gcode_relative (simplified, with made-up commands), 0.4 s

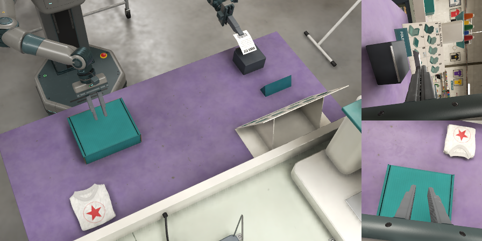R 852 -82 181, 42 0 -91, 0 -100 0, 30. L 677 702 144, 99 0 -10, 10 0 99, 0. Base. Camera 1878 -271 1669, -48 27 -84, 45 89 2

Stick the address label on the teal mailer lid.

T2 G91 G1 X1.7 Y-16.7 Z11.3 A-0.2 B-2.7 C0.0 S0.3
